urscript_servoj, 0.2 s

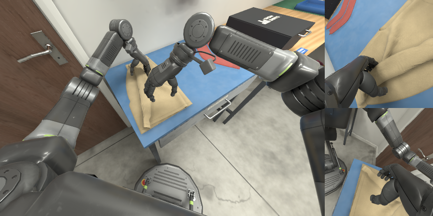R joints 99 12 -77 89 115 -74 -41, 398 101 284, 0 0 -100, -48 88 0, 62, tips 15 8 124, 21 85 125, 4 85 126, -13 86 122, -28 88 109. L joints 76 33 -40 67 65 -101 -36, 595 296 197, -21 31 -93, -52 77 38, 62, tips 15 -8 124, 21 -86 126, 4 -85 125, -12 -86 122, -27 -88 109. Torso joints 191. Base. Head 15 48. Camera 144 22 603, 52 17 -83, 26 -97 -4
servoj([1.7334, 0.2009, -1.3479, 1.5614, 1.9988, -1.3003, -0.7234]) # right
rq_move(90) # right
set_thumb([0.015, 0.008, 0.124]) # right
set_index([0.021, 0.085, 0.125]) # right
set_middle([0.004, 0.085, 0.126]) # right
set_ring([-0.013, 0.086, 0.122]) # right
set_little([-0.028, 0.088, 0.109]) # right
servoj([1.3212, 0.5827, -0.6975, 1.1714, 1.1282, -1.7685, -0.6202]) # left
rq_move(89) # left
set_thumb([0.015, -0.008, 0.124]) # left
set_index([0.021, -0.086, 0.126]) # left
set_middle([0.004, -0.085, 0.125]) # left
set_ring([-0.012, -0.086, 0.122]) # left
set_little([-0.027, -0.088, 0.109]) # left
set_torso([0.191])
set_base([0.000, 0.000, 0.0000])
set_head([0.2618, 0.8378])

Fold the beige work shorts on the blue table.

set_middle([0.004, 0.086, 0.126]) # right
servoj([1.3043, 0.6126, -0.6860, 1.2011, 1.1400, -1.7770, -0.6232]) # left
rq_move(90) # left
set_index([0.021, -0.085, 0.126]) # left
set_middle([0.004, -0.086, 0.125]) # left
set_base([0.000, 0.000, 0.0001])
